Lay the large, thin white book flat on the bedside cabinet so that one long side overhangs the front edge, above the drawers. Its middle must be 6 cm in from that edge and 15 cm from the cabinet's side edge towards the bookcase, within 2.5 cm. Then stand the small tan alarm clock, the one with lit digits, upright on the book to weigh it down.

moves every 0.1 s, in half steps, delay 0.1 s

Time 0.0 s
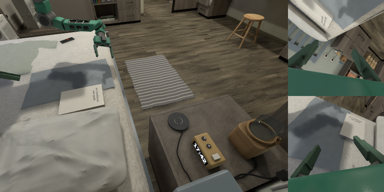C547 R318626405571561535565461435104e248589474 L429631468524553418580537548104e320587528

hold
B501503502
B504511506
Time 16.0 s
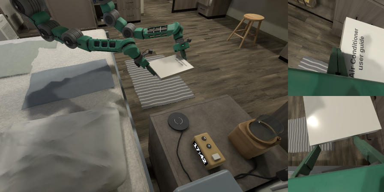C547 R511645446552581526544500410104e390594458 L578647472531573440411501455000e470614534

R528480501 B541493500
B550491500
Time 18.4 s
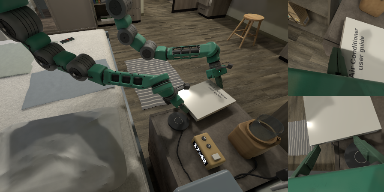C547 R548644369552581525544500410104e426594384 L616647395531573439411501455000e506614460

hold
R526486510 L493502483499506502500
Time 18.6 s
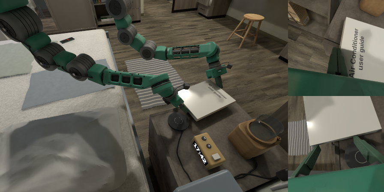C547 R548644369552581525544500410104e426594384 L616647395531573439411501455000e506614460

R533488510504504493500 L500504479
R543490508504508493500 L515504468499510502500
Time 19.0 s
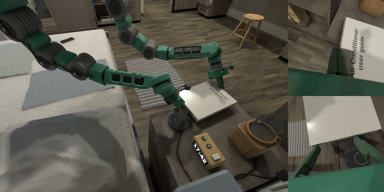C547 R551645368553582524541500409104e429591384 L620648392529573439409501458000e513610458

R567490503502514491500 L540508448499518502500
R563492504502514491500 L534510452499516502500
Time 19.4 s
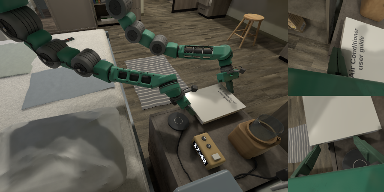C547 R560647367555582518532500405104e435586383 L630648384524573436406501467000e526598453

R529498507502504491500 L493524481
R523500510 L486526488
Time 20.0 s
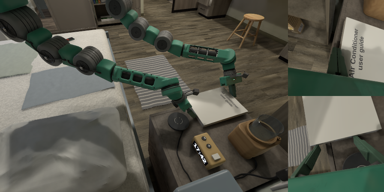C547 R561652367555581517530500404104e437585383 L632653382522573435405501469000e529595452

R522492508 L484516491
L482512493500504503500
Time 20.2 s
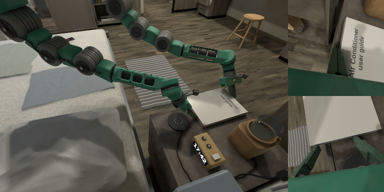C547 R561652367556581517530499404104e437585383 L632654382522573435405501469000e529595452

hold
hold
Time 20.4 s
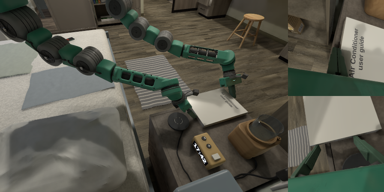C547 R562652366556581517530499405104e437585383 L632654382522573435405502469000e529596452

R519490511
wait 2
R518490510 L485508492
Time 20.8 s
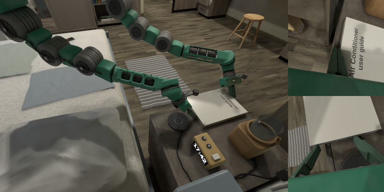C547 R562652366556581517530499405104e437585383 L632654382522573435405502469000e529596452

R513490509 L488506495
R508492507 L494504498
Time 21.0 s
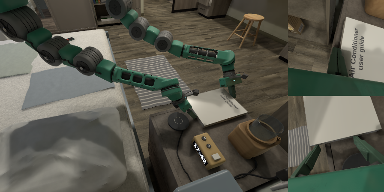C547 R562652366556581517530499405104e437585383 L633655382522573435405501469000e529595452

R499490504 L499500502
R489486501 L508488507
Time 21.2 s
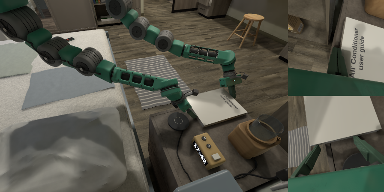C547 R561652367557580517529499404104e436587383 L632655383521573435405500470000e530594452

R477478496 L511476512
R463468491 L508462515
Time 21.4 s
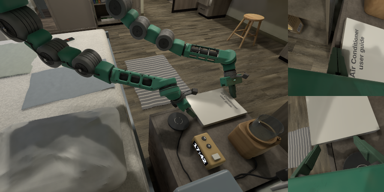C547 R559650367558579518529500404104e432590384 L634652383520573435404500471000e531592452

R457452492 L495454514
R446444492498498499500 L478446504502500501500
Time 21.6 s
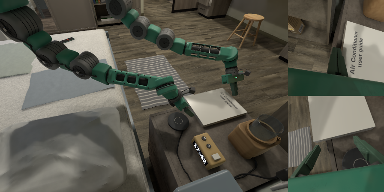C547 R555645366559579518529500404104e428593384 L634648385520573435404500471000e530593453

R437444493496494499500 L460448491502500501540
R429454496492492501500 L440460472503500503540
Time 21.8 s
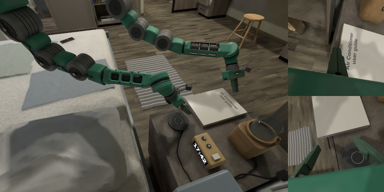C547 R549639365559579518531498405104e422596385 L630642385520574435404500470000e527596453

R425464495492490501500 L423472457504500501540
R420474497490488502500 L414480446504502501540
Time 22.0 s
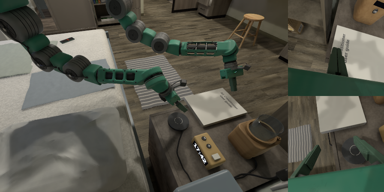C547 R541635365558579517534495406104e416599386 L623639380520575436405500470000e521601452

R419478496489488501500 L410484442506502502540
R419478498487488499500e440530517 L409486440506500502540
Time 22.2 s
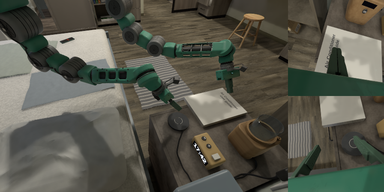C547 R533633364558580516538491408104e410601388 L613637375519576438404500471000e515604451

R421480500487488499500e442530515 L412484439504500501540
R419480498489488501500 L409486440506500502540
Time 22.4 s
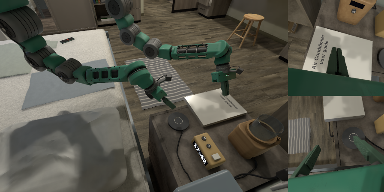C547 R525630364558580514541486410104e404605390 L604636368519577439405500470009e510607449

R419480498489488501500 L409484440506502502540
R419480498489488501500 L413486435506502502540
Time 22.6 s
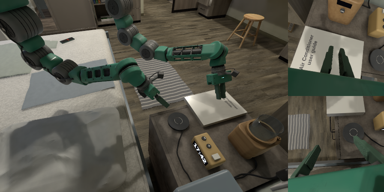C547 R516628364557581513545483412104e398606391 L594634362518579441404500470026e505608447

R419480498489488501500 L417488433506500502540
R419480498487488499500 L427490426506500502540
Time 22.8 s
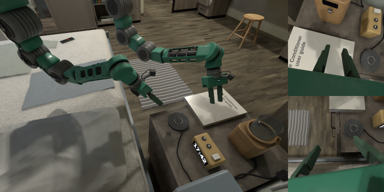C547 R508626364557581512548479415104e392608393 L586633355518580443404500471044e501609445

R419480498487488499500 L435492417506500502540
R420480497487488502500 L444496409506500502540
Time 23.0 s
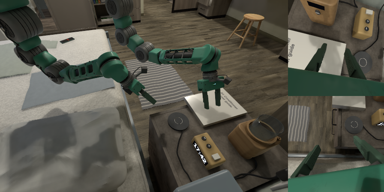C547 R499624364557582511552475418104e385609396 L579632347517581444404500471062e500608442

R420480497487488502500 L451496404506500502540
R420478497489488501500 L454496401507500504533
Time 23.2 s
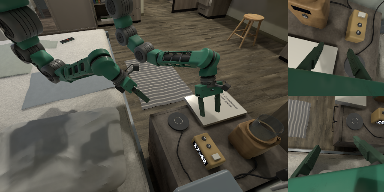C547 R491621364556582509555471422104e380609398 L574632337516583446404500470080e500605436

R422480498489488501500 L455494402509502502500
R428482498489488501500 L457498412507502501500
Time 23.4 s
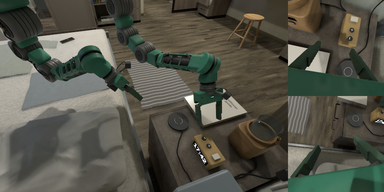C547 R483619364556582508558468425104e374609401 L569631327515585449404500471098e500601430

R438486499492490501500e463504521 L464498426504500501500
R455492500494492500500e476504516 L474498448
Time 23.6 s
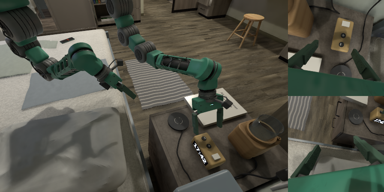C547 R476617363556583507561465429104e370609403 L565631319515586451404500471104e500597424

R473496500496494502500e488504508 L485498468502500501500
R489496501 L495498485
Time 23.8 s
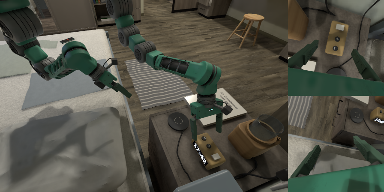C547 R473616364556583507562464431104e369610404 L563631315515586451404500471104e500596422

hold
hold
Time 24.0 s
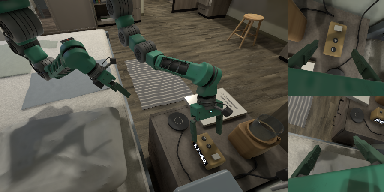C547 R473616364555583507563464431104e369610404 L563631314514586451404499471104e500595421

R500502500
hold
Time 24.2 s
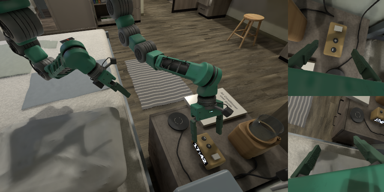C547 R473616364555583507563464431104e369610404 L563631314514586451404499471104e500595421

L500504497
L504514493
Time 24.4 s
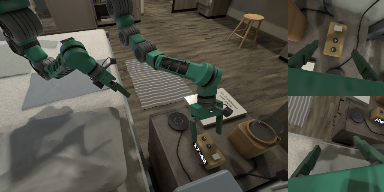C547 R473616364555583507563464431104e369610404 L563631314514586451404499471104e500595421

L506530484501500498500
L511548475
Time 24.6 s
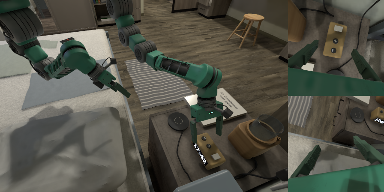C547 R473616364555583507563464431104e369610404 L564634313515586451404500471104e501595420

L511556470
L512556471500498500500
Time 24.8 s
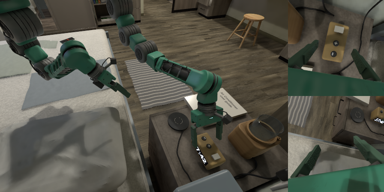C547 R473616363555583507563464431104e369610404 L565640310515586452404500471104e502593418

L511552472
L508546475
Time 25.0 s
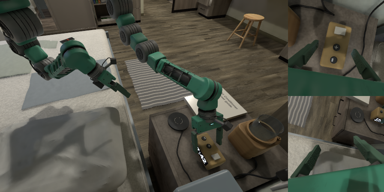C547 R473616363555583507563464431104e369610404 L566645307515586452405500470104e503591415

L506532481
L502520489
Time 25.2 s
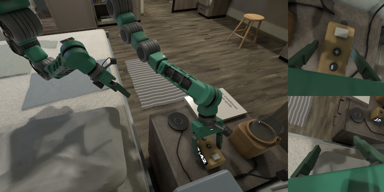C547 R473616363555583507563464431104e369610404 L567649305515586452405500470104e504589413

L502512494
hold
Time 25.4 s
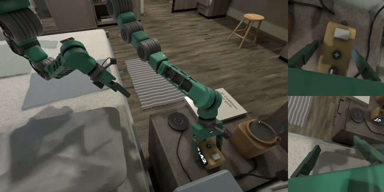C547 R473616363555583507563464431104e369610404 L567650304515586452405500470104e505588413

L500502500
hold
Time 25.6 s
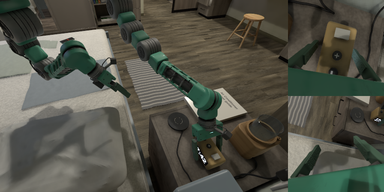C547 R473616364555583507563464431104e369610404 L567651304515586452405500470104e505588413

L500500500500500500462
hold
hold
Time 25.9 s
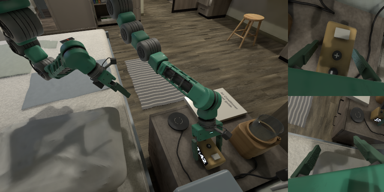C547 R473616364555583507563464431104e369610404 L567651304515586452405500470104e505588413

hold
hold
